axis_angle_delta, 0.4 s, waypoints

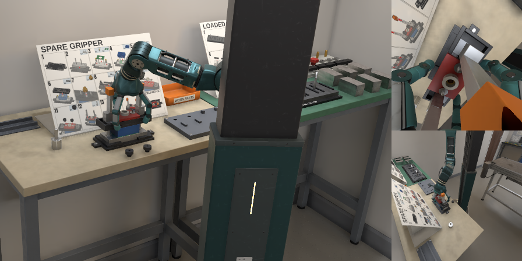R 201 335 78, 0 0 -100, -86 -52 0, 100, tips 0 -59 153, 51 29 152, -50 29 153. Base. Camera -1447 372 821, 90 -14 -42, -12 -99 8

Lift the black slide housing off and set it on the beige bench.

position: 0.0 0.1 -0.1; rotation: 0.79 0.59 -0.19 0.1; gripper: 6.0; thumb: 0.0 2.5 0.0; index: -2.1 -1.2 0.0; middle: 2.0 -1.1 0.0
base: 0.0 0.0 0.0
